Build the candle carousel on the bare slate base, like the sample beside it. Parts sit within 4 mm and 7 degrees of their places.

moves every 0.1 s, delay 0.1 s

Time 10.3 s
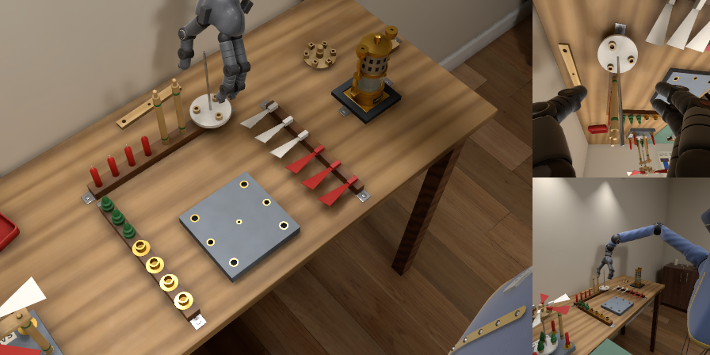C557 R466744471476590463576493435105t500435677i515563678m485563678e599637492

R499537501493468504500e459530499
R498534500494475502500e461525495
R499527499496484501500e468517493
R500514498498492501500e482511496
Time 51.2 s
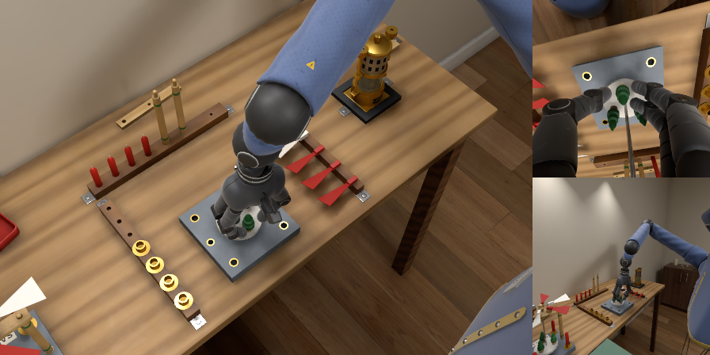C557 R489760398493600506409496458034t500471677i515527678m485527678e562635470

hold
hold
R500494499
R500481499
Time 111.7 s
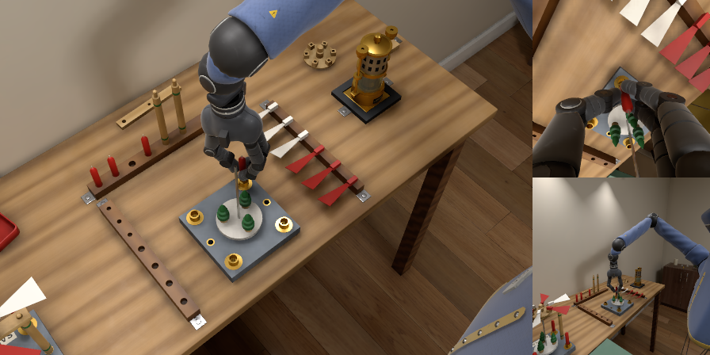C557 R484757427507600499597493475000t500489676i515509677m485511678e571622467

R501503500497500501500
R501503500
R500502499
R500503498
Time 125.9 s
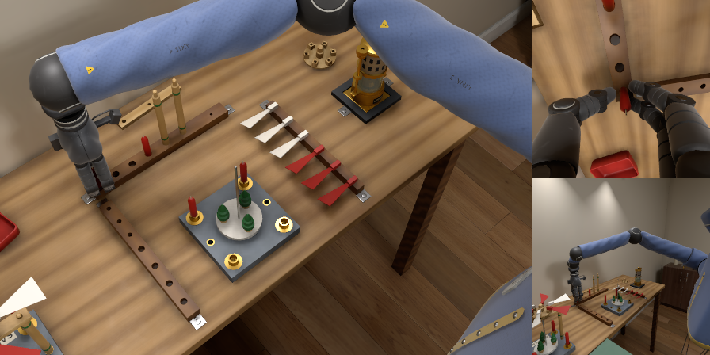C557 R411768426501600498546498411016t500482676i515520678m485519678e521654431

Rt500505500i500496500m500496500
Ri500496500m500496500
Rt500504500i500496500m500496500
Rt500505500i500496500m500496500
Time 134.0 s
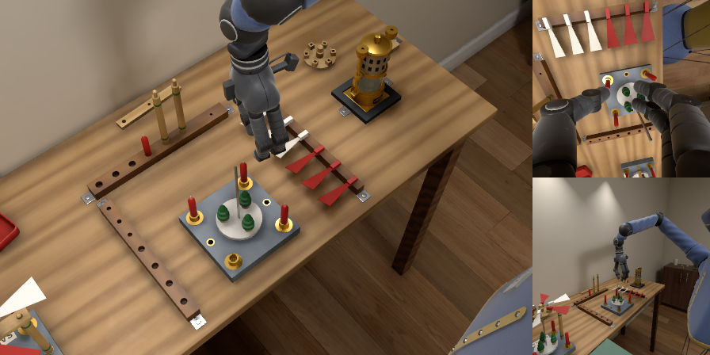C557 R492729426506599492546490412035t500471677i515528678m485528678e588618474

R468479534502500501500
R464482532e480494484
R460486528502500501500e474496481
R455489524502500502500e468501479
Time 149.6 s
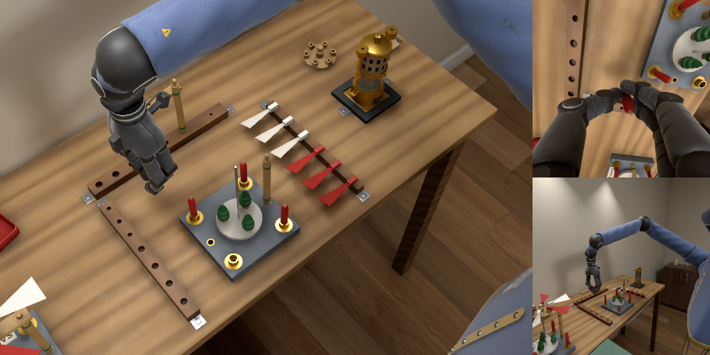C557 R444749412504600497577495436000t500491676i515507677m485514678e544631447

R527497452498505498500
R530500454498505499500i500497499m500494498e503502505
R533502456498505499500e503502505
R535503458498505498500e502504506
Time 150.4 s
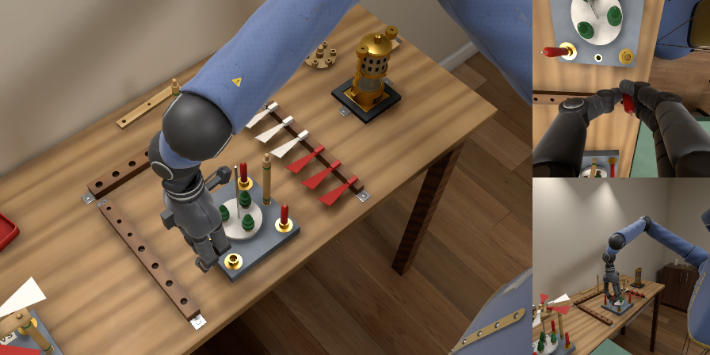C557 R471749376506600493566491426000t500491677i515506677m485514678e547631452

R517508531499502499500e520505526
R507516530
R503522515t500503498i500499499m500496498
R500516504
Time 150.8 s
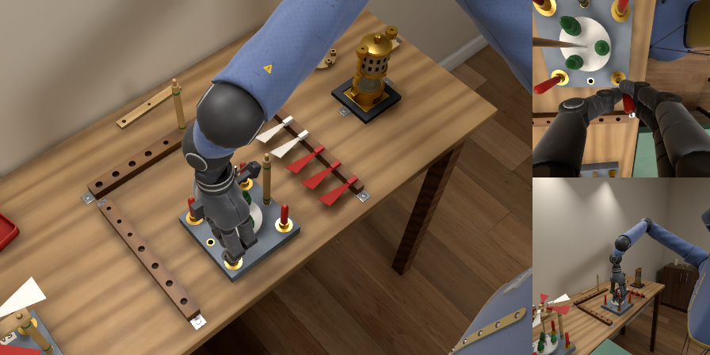C557 R481754383506599491563490423000t500491677i515506677m485514678e553634461

hold
R501499498i500499500
hold
R500499499
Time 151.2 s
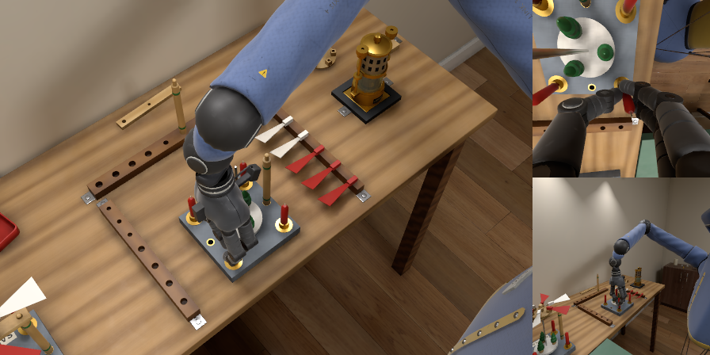C557 R481758385507599492563489423000t500491676i515506677m485514678e552637462

hold
R499499499
hold
hold
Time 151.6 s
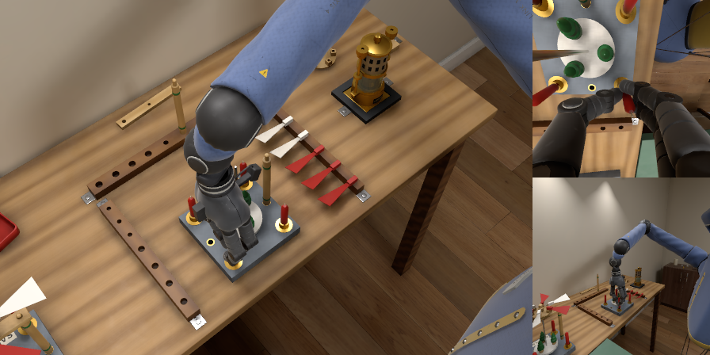C557 R480758385507599492563489423000t500491676i515506677m485514678e552637462

hold
R500499499499500503500
R500499499498500505500
R501499499499500504500
R501500499
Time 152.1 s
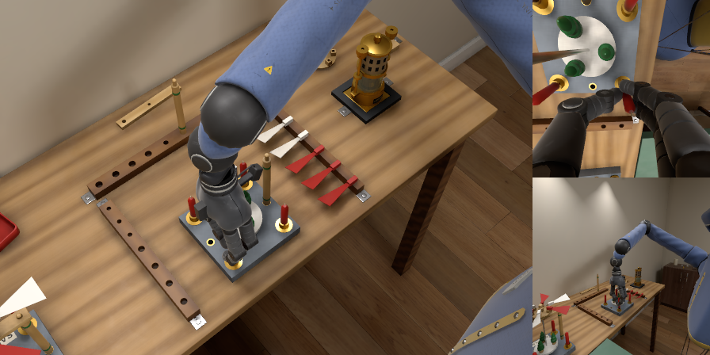C557 R480758385503599490564490424000t500491676i515506677m485514678e554637465

R500501498
R499502498
R500504499
R500505499
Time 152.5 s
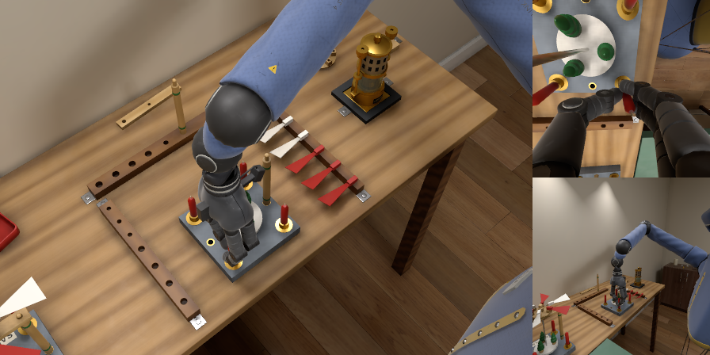C557 R480759385502599490564491424000t500491676i515506677m485514678e554638465

R501505499
R500505499
R500506499
R500505498
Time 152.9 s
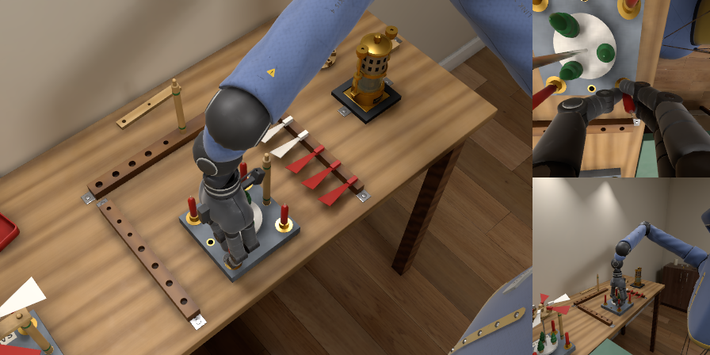C557 R480762385502599490564491424000t500491676i515506677m485514678e554640466

R500503498
hold
R500499499
hold
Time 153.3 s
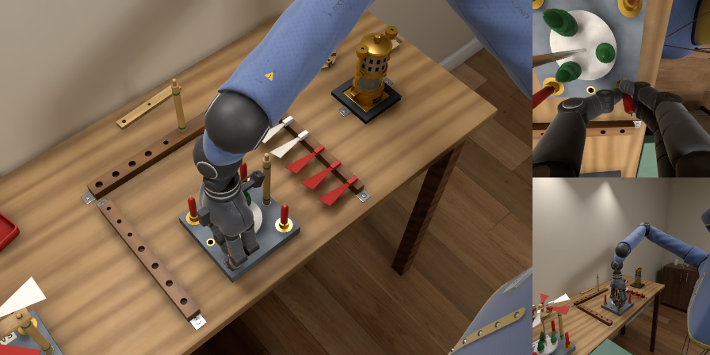C557 R480763385502599490564491424000t500491676i515506677m485514678e553641466

hold
hold
hold
R501499498
hold
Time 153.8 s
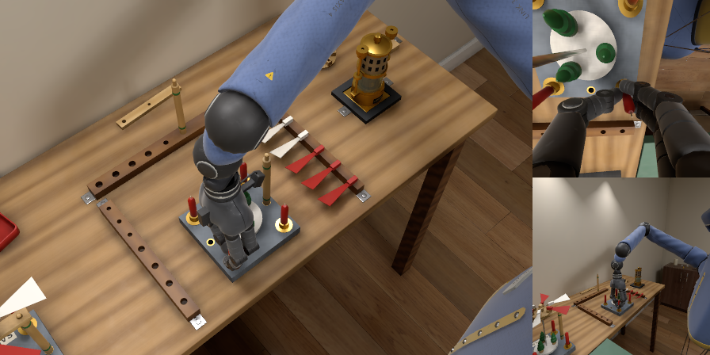C557 R480763385502599490564491424000t500491676i515506677m485514678e553641466

hold
hold
Rt500501499i500501500m500497499
Rt500493500i500510501m500504500
Rt500483501i500515501m500511500
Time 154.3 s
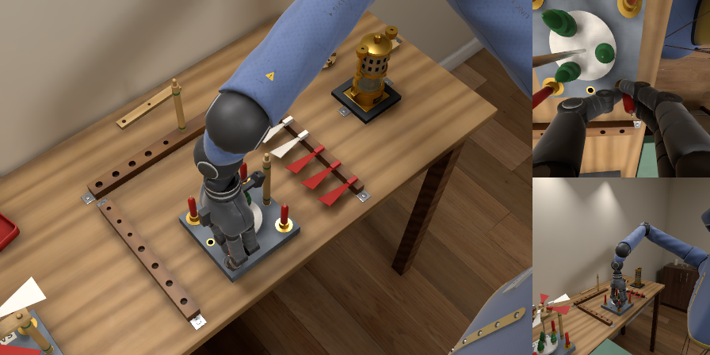C557 R480763385502599490564491424000t500490676i515506677m485515678e553641466

Rt500481501i500515501m500513500
Ri500520501m500512500
Ri500518501m500509500
Ri500510500m500503500
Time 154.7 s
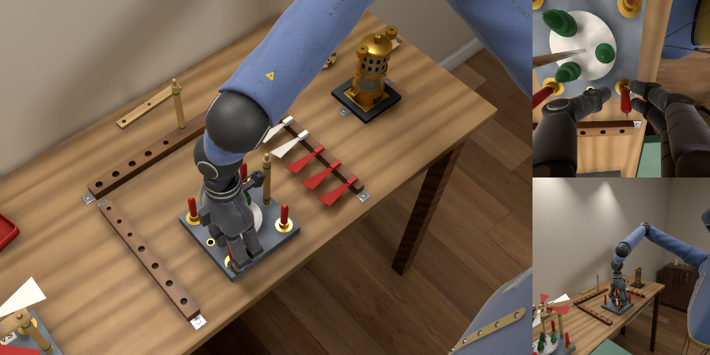C557 R480763385502599490564491424032t500472677i515525678m485528678e553641466

Ri500501500
Ri500497500m500498500
hold
R500492499
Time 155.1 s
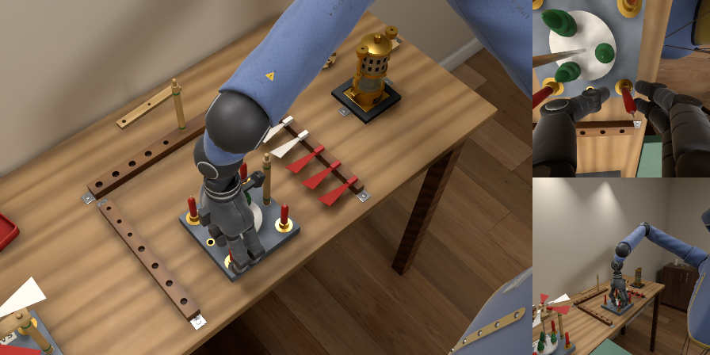C557 R480763385502599490564491424036t500471677i515529678m485529678e553641466

R500479499
R500466498e512480497
R501457498e514475495
R495455504500498500500e513475493
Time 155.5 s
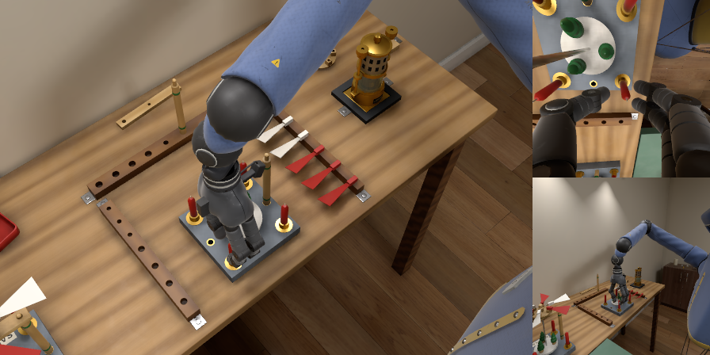C557 R480753385501599490564491424035t500471677i515528678m485528678e556636465

R485458513500495500500
R476464522501494499500
R470470529501494499500
R467474533501494500500
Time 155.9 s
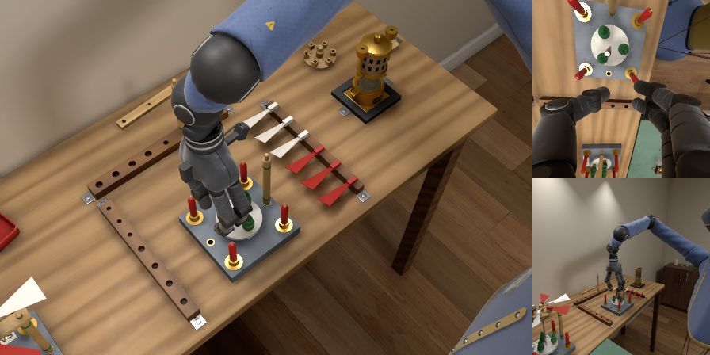C557 R473736392503600490569491428035t500471677i515528678m485528678e561626462

R468476536502494500500e497486483
R470476537502493500500e496484480
R473477538502493501500
R476480541502493501500
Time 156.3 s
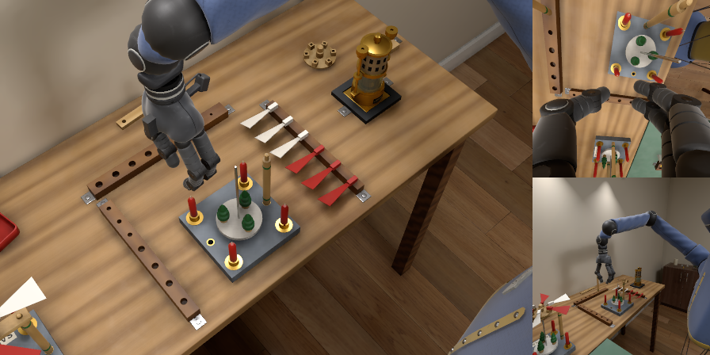C557 R460727408504600492576491435035t500471677i515528678m485528678e560620455

R479483545502494500500
R483486547502494500500
R488489549502493501500
R495492550503493501500
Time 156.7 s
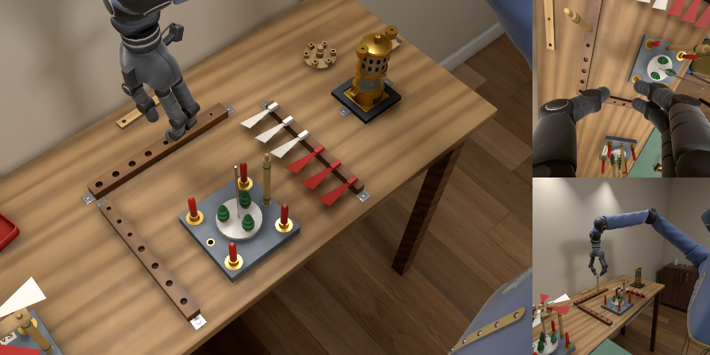C557 R451720428505600493582492443035t500471677i515528678m485528678e558617450

R499495552503494500500e500498497
R502499551502494500500e499500499
R502502550502494500500
R502509540502494501500
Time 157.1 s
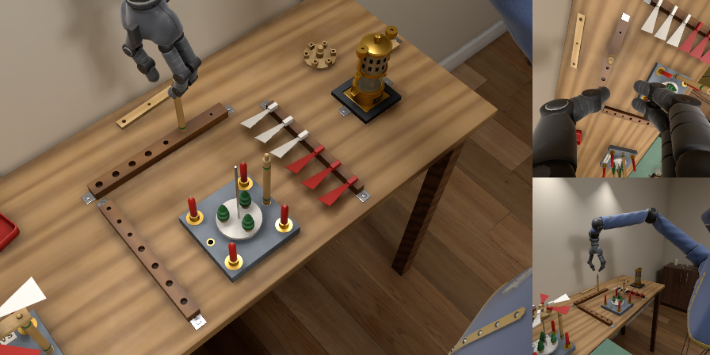C557 R451719451506600496587493451035t500471677i515528678m485528678e559615449

R501519522502496501500
R501520507502498500500
R500510499501499500500
R500501498
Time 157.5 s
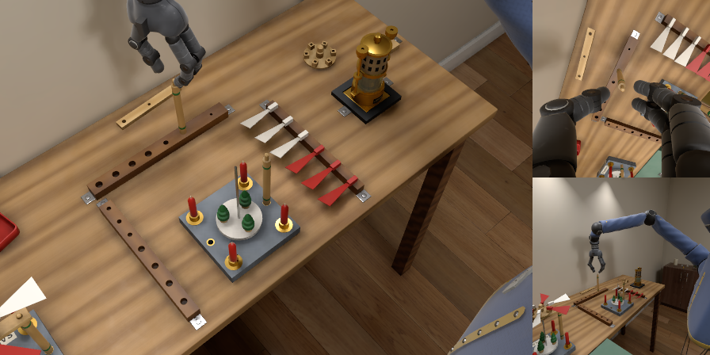C557 R451726460506600498589494455035t500471677i515528678m485528678e558619452

R501498498
hold
hold
R500508499t500505500i500496500m500496500
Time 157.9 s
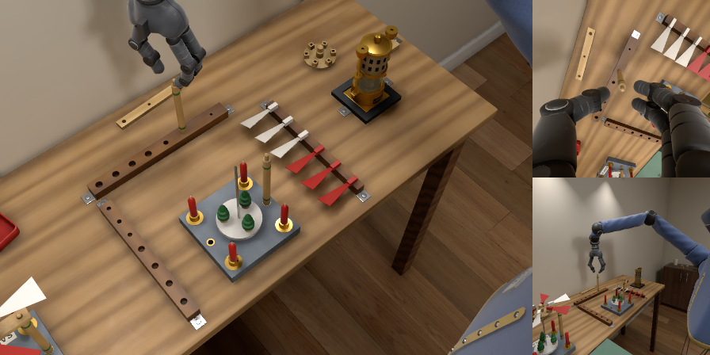C557 R451726460505600498589494456035t500471677i515528678m485528678e559619453

R499517499t500506500i500495500m500495500
R500522499t500506500i500495500
R500521499t500506500i500495500m500495500
R501516498t500506500i500495500m500495500
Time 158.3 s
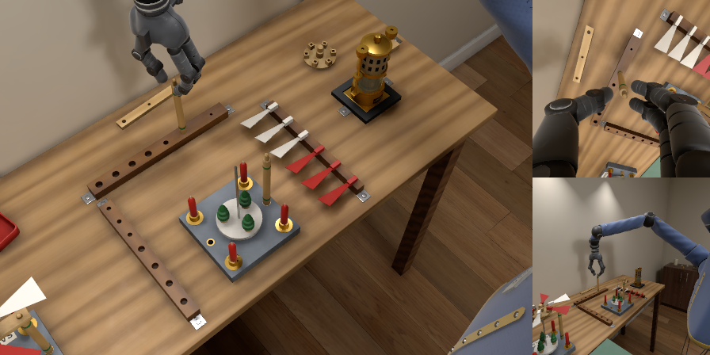C557 R451734460505600498589494456024t500477677i515524678m485524678e558622455

R500510498500500500500t500506500i500495500m500495500
Rt500506500i500495500m500495500
Rt500506500i500495500m500495500
Rt500506500i500495500m500495500
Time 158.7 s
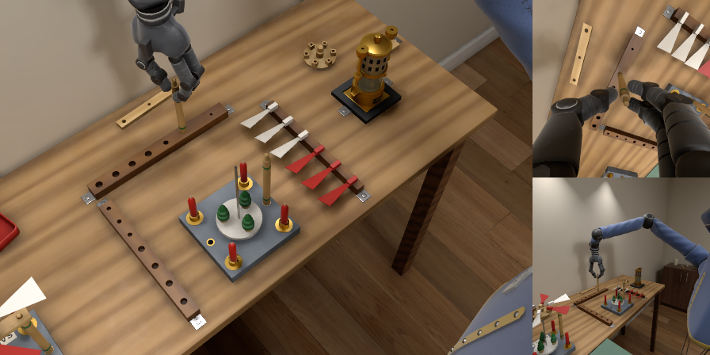C557 R450738460505600497589494456011t500484677i515518678m485518678e557625457

R501499499t500506500i500495500m500495500
Rt500505500i500495500m500495500
Rt500500499i500499500m500495500
R500499498m500494499
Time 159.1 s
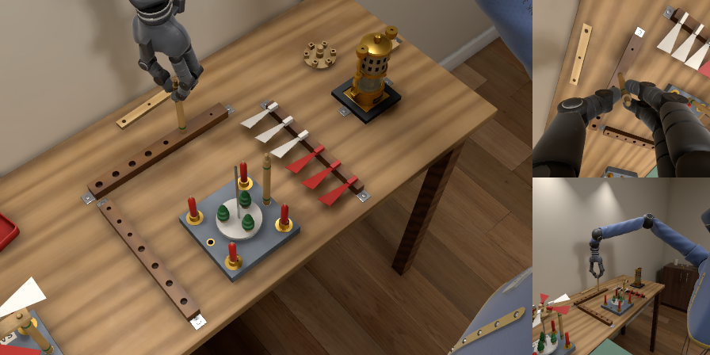C557 R451738460505600497589494456002t500489677i515514679m485514679e557625457

Rm500494499
R500498498t500505499i500497499m500498499
R500492498t500507498i500495498m500499499
R500486498
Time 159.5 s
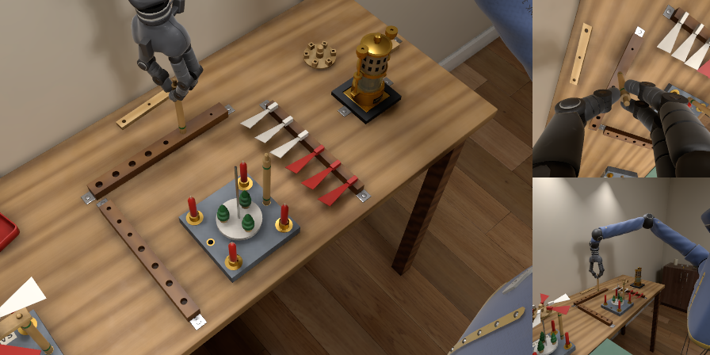C557 R451738460505600497589494456001t500488677i515514678m485511678e557625457

R501480498i500496499m500498499
R501476499t500504499
R501466497
R501457493e500480478
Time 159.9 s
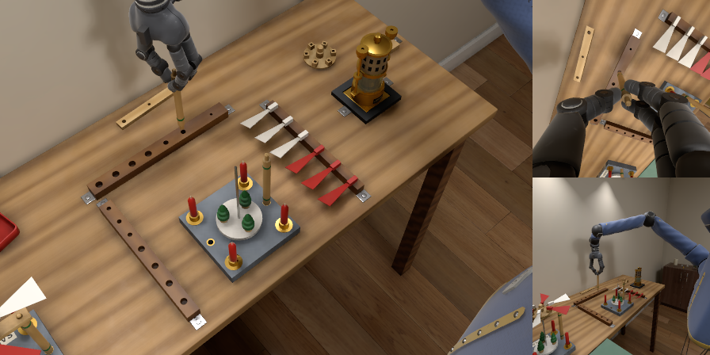C557 R451729460505600497589494456000t500490677i515514679m485511678e558621455

R504453482e502476476
R507456470
R511468459
R513482451
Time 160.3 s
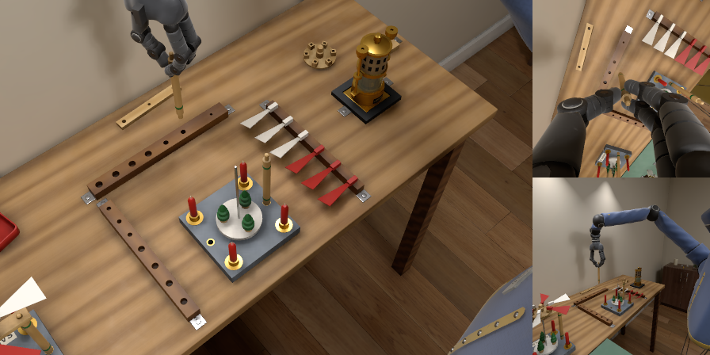C557 R453711451505600498589495456000t500490677i515514679m485511678e562611447

R514493448
R514498446
R514500445t500504498
R514500445e501496496
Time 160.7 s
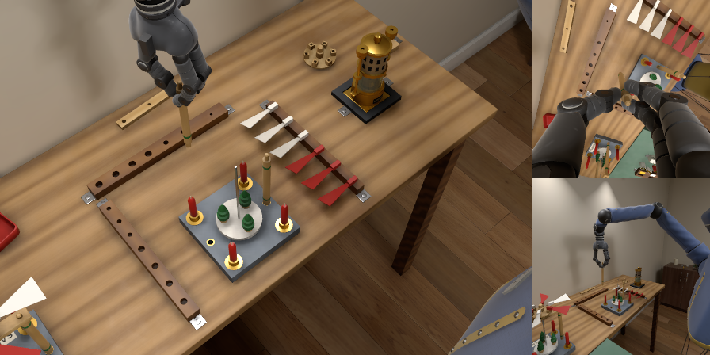C557 R459708429505600498589495456000t500490677i515514679m485511678e566606446

R514500445499500499500e499497495
R515503445
R513512449
R512523455
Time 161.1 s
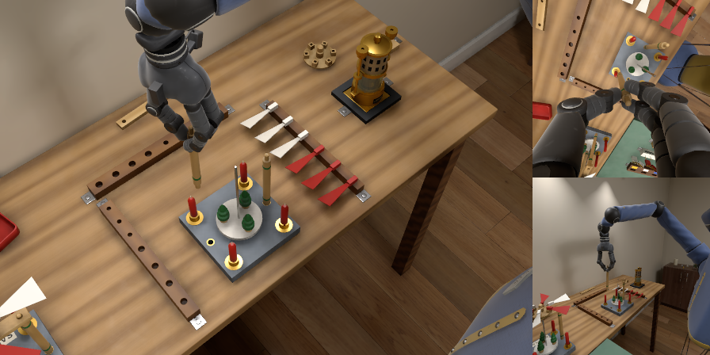C557 R465709407505600498589495456000t500490677i515514679m485511678e567604444

R509536465
R505544477e483523511
R503542488
R501532495
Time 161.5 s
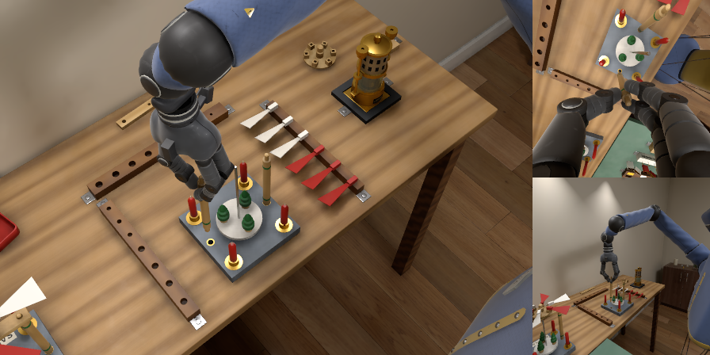C557 R469725394506600498589494456000t500490677i515514679m485511678e561611446

R501517498
R501505499
hold
hold
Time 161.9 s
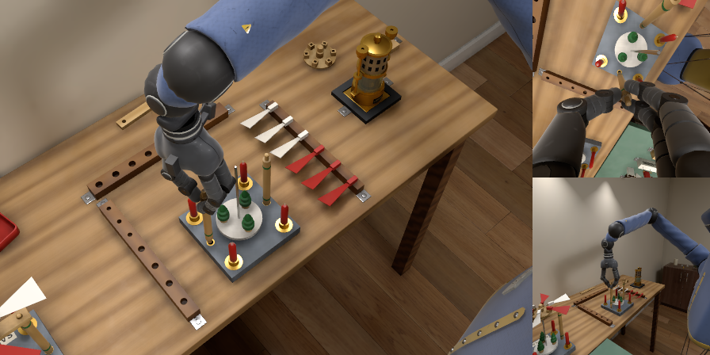C557 R469732394505600497589494456000t500490677i515514679m485511678e559616449

R500500500
R501502501
R501502500
R500501499
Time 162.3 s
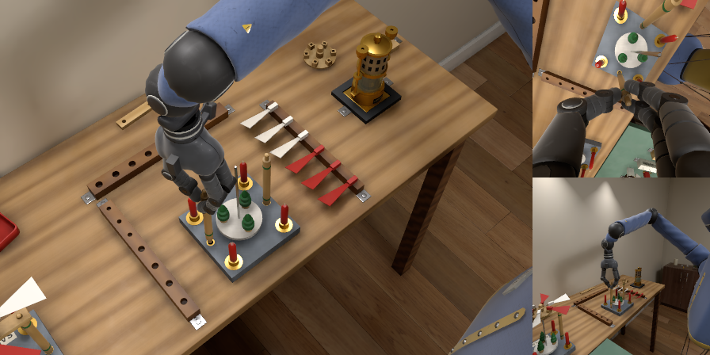C557 R469733394505600497589494456000t500490677i515514679m485511678e559616450

R500500498
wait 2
R500499499
hold
R500500499
